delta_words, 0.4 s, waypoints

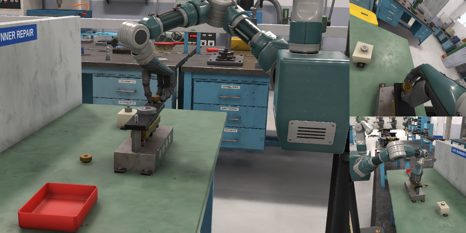R -54 307 1470, 0 100 -1, 67 1 74, 23, tips 15 28 124, 22 66 125, 4 66 125, -13 61 122, -27 63 110. Base. Camera 450, 1 24 97, 100 -2 0

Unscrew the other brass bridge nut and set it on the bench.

R right 1 near 1 ccw 48 tipleft 1 close 15t502520494i499487496m500494498r500501500 B500500500
